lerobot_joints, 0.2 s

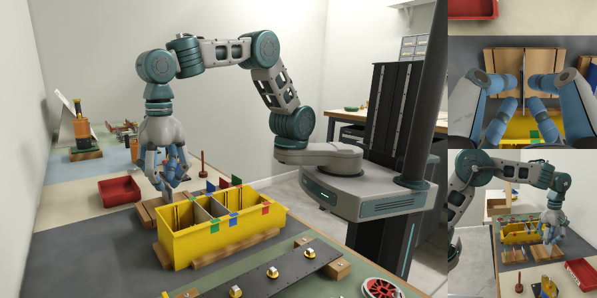R joints 19 -39 30 76 0 74 -131, 638 99 946, 0 0 -100, -88 48 0, 27, tips 0 -23 158, 23 0 157, 0 23 158, -23 0 157. Torso joints 531. Base. Camera 644 684 1188, -25 -93 -28, -97 26 -1
{"j1.pos": 18.9, "j2.pos": -39.0, "j3.pos": 29.8, "j4.pos": 76.1, "j5.pos": 0.4, "j6.pos": 74.0, "j7.pos": -131.4, "grip.pos": 17, "thumb_x.pos": 0.0, "thumb_y.pos": -23.2, "thumb_z.pos": 157.5, "index_x.pos": 23.4, "index_y.pos": 0.0, "index_z.pos": 157.0, "middle_x.pos": 0.0, "middle_y.pos": 23.2, "middle_z.pos": 157.6, "ring_x.pos": -23.5, "ring_y.pos": 0.0, "ring_z.pos": 157.1, "t1.pos": 530.6, "forward.pos": 0.0, "left.pos": 0.0, "turn_left.pos": 0.0}

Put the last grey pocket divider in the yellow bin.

{"j1.pos": 19.5, "j2.pos": -39.6, "j3.pos": 30.4, "j4.pos": 77.8, "j5.pos": 0.3, "j6.pos": 71.6, "j7.pos": -131.3, "grip.pos": 11, "thumb_x.pos": 0.0, "thumb_y.pos": -18.2, "thumb_z.pos": 157.5, "index_x.pos": 19.4, "index_y.pos": 0.0, "index_z.pos": 157.0, "middle_x.pos": 0.0, "middle_y.pos": 18.2, "middle_z.pos": 157.6, "ring_x.pos": -19.5, "ring_y.pos": 0.0, "ring_z.pos": 157.1, "t1.pos": 530.6, "forward.pos": 0.0, "left.pos": 0.0, "turn_left.pos": 0.0}
